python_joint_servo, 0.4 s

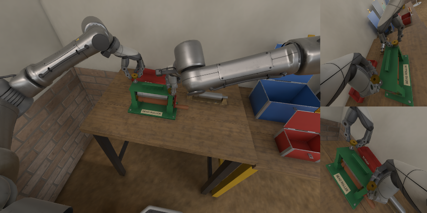R joints 94 40 -92 119 52 -68 92, 604 42 167, -1 -1 -100, 95 31 -1, 25, tips 15 28 134, 25 69 135, 7 69 135, -11 44 67. L joints 51 57 -34 110 80 -74 0, 657 220 184, 0 0 -100, -59 80 0, 24, tips 15 -29 134, 25 -69 135, 7 -69 135, -11 -64 132. Torso joints 675. Base. Head 9 47. Camera 134 14 572, 66 11 -74, 16 -99 0
right.servo_j([1.638, 0.698, -1.600, 2.072, 0.908, -1.186, 1.604])
right.gripper.move(0.025)
right.move_thumb(0.015, 0.028, 0.134)
right.move_index(0.025, 0.069, 0.135)
right.move_middle(0.007, 0.069, 0.135)
right.move_ring(-0.011, 0.044, 0.067)
left.servo_j([0.897, 1.002, -0.587, 1.917, 1.398, -1.288, 0.006])
left.gripper.move(0.024)
left.move_thumb(0.015, -0.029, 0.134)
left.move_index(0.025, -0.069, 0.135)
left.move_middle(0.007, -0.069, 0.135)
left.move_ring(-0.011, -0.064, 0.132)
torso.move(0.675)
base.move(0.000, 0.000, 0.000)
head.move(0.164, 0.828)

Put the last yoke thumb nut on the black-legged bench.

right.servo_j([1.650, 0.792, -1.628, 2.014, 1.130, -0.733, 0.877])
right.gripper.move(0.010)
right.move_thumb(0.015, 0.040, 0.131)
right.move_index(0.024, 0.064, 0.133)
right.move_middle(0.007, 0.065, 0.133)
right.move_ring(-0.011, 0.045, 0.063)
left.gripper.move(0.009)
left.move_thumb(0.015, -0.041, 0.131)
left.move_index(0.024, -0.061, 0.133)
left.move_middle(0.006, -0.065, 0.134)
